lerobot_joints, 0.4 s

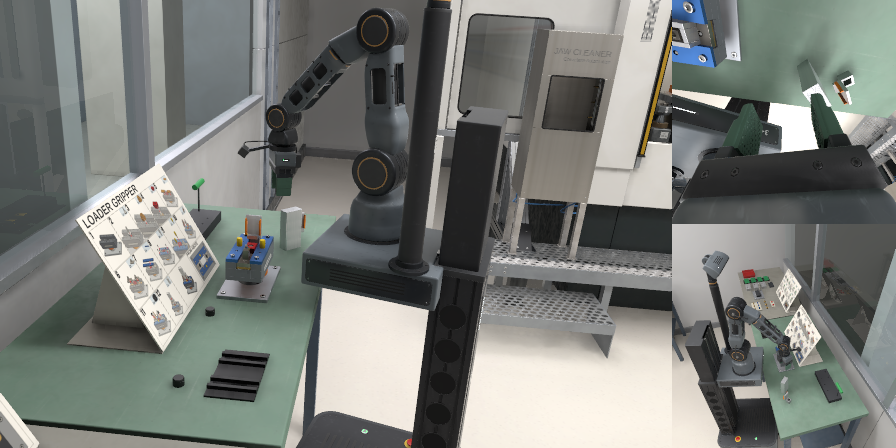R joints 9 -2 140 1 42 -44, 337 -40 1055, 0 1 -100, 57 -82 0, 58. Torso joints 591. Base. Camera -263 1348 1516, 28 -89 -34, -94 -32 6
{"j1.pos": 8.6, "j2.pos": -1.6, "j3.pos": 139.6, "j4.pos": 0.6, "j5.pos": 41.9, "j6.pos": -43.5, "grip.pos": 61, "t1.pos": 591.3, "forward.pos": 0.0, "left.pos": 0.0, "turn_left.pos": 0.0}

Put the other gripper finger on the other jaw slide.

{"j1.pos": 23.8, "j2.pos": 3.7, "j3.pos": 135.4, "j4.pos": -0.4, "j5.pos": 40.6, "j6.pos": -19.6, "grip.pos": 61, "t1.pos": 591.3, "forward.pos": 0.1, "left.pos": 0.0, "turn_left.pos": 0.0}
